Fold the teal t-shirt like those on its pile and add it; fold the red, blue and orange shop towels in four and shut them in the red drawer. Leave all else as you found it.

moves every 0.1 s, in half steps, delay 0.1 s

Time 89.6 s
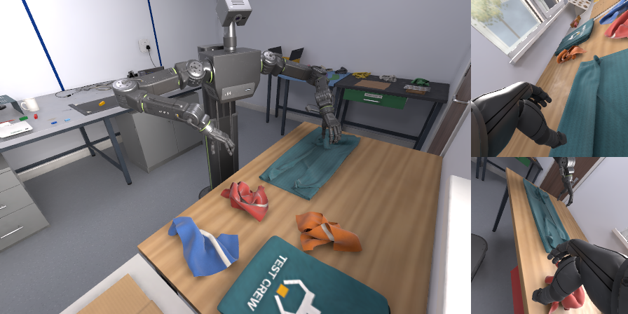C533 R486623451500600500600500505059t512504605i518575605m503575605r489576602l478574592e393565468 L605625476503599484485517598059t512496604i518425605m503425605r489424602l477423591e615579580

R584514496t500501500 L457516428509496501500
R582514500i500499500l499502499 L456514429508496502500
R577514499 L455514431506496501500
R573516499m500499500 L454514428506496501500i500501500m500501500r501501500l500501501
R568518499 L454516428509496501500
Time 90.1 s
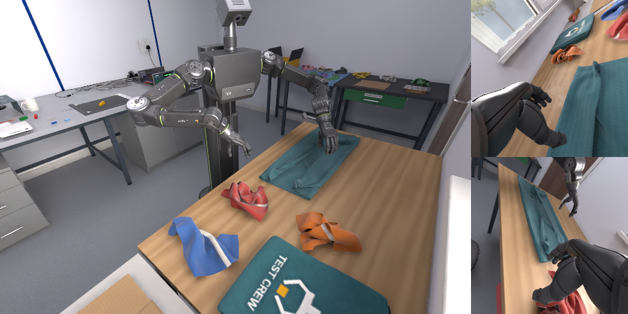C533 R505627450500600500600500506057t512504605i518574605m503575605r489575602l477573592e410582458 L595630460501600491482509598059t512496604i518425605m503425605r489424602l477423591e611588557

R564518498l500503499 L454516428509496501500
R558518500499498497500 L456516429508496502500t500499500
R553518501500496496500 L456514429506496501500e459506413
R550518502499492495500 L456514429506496501500e456502413
R548520501499492495500 L456514429507496500500e451500415
